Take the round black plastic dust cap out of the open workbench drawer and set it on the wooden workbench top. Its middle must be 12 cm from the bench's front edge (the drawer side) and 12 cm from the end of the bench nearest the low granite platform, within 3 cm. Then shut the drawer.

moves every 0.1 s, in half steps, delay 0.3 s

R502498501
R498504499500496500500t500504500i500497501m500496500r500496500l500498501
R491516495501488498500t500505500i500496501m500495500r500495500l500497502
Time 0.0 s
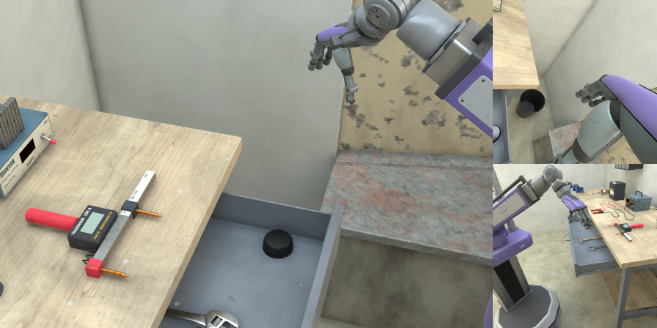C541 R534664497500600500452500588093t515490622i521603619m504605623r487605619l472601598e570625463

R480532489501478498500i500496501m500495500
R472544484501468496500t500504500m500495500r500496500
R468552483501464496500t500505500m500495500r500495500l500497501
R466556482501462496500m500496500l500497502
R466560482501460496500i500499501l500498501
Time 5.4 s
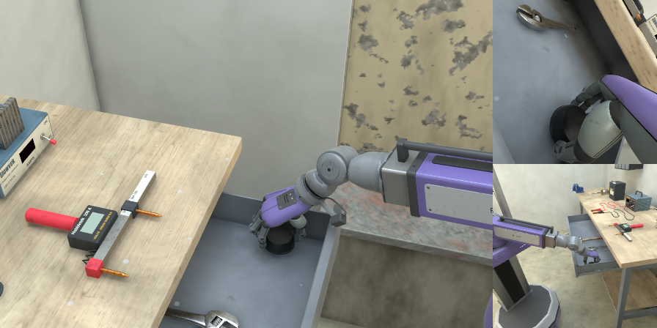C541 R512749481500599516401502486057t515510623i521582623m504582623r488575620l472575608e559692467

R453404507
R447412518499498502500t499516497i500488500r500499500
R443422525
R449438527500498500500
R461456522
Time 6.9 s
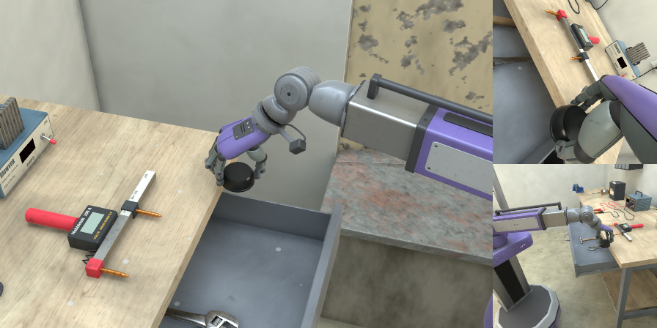C541 R490710486499599516401502484056t515511623i522582623m504582623r487575619l472575608e540661473

R409462558499498502500
R409476556
R412492553500498500500
R428518543502498501500
R449538533
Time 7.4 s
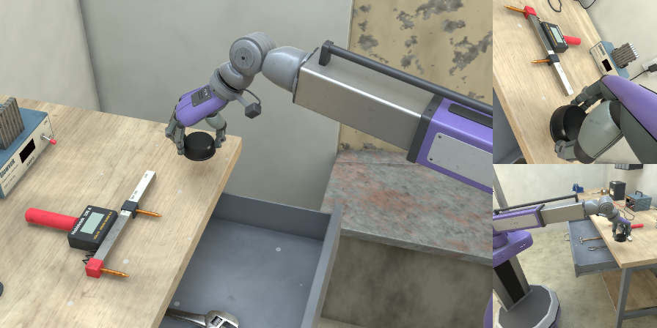C541 R470700499499599516402502483057t515511623i522582623m504582623r487575619l472575608e521652485

R472554520t497515497i499488499m501492499
R488562511
R497554503
R503542499t499511498i499491500m501494499
R503524497t500504500i500497500m500498500r500499500
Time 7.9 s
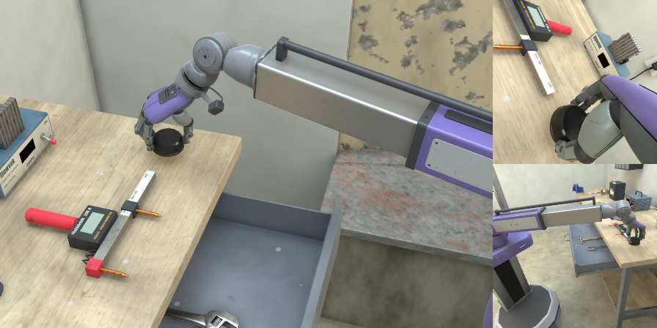C541 R455707507499599516402502482056t515511623i522582623m504582623r487575619l472575608e504657495

R503512499t501500500i500501500m499500500r500501500
Rt500499500m500501500l500501500
Ri500501500r500501500l500502500
Rt500499500m500501500r500501500
Rt500497500i500503500m500503500r500503500l500504499
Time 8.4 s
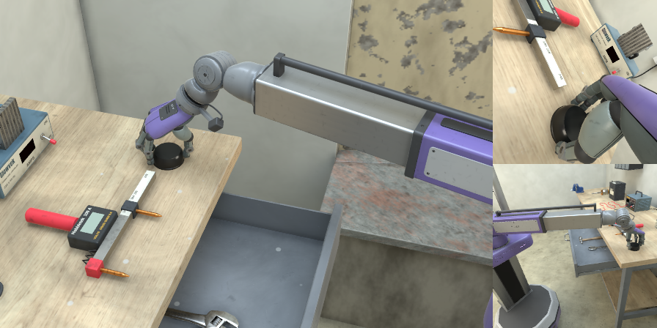C541 R455716508499599516402502482059t514509623i522583623m503583623r487576620l472575608e504666496

Rt501494499i500507500m500506500r500508500l500508498
Rt501494499m500507500r500513500l501509498
Rt501498499m500504500r500511500l501508498
Rl500507498
Ri499500500l499505498
R503496499t500501500
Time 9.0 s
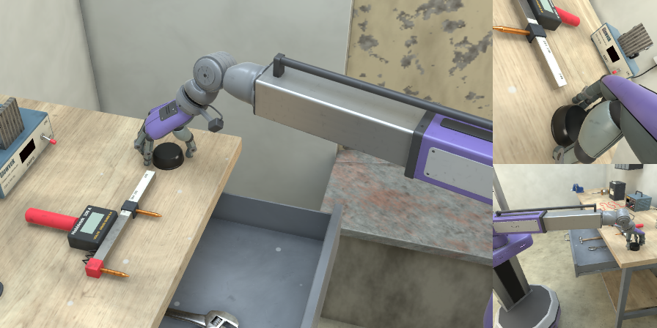C541 R455717508499599516402502482073t515503622i522591623m504590623r487587620l473585606e504666496

hold
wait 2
R504474499
R505450498
R513428498499496504500
R527420496496494507500t500498500i500502500m500502500r500503500l500502499
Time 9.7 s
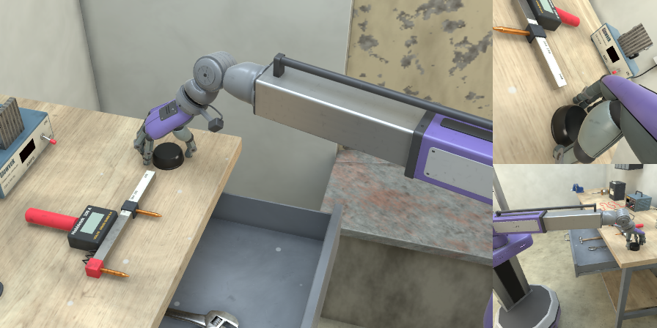C541 R455716508499599516402502482072t515504622i521591622m504591623r487591620l472591604e504666496

R556432492494492513500t500494500i500505499m500506500r500506500l500505498
R584458484492488518500t500491500i500508498m500509500r501507500l500507497
R605486479490486522500t500490500i500509498m500510500r501507500l500507496
R615504478488486523500t500491500i500508498m500509500r500509500l500506497
R619516479487486521500
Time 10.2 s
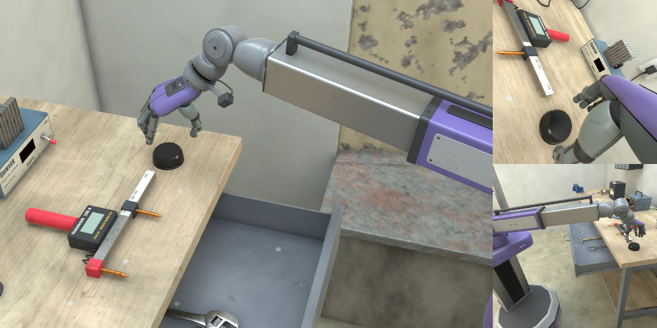C541 R460701507494599514402497478076t515502622i521593622m504593623r487594620l472593603e511654496

R619524479487484521500
R617528479487484521500
R615530478487484521500
R615532478485484520500
R615534480485484520500
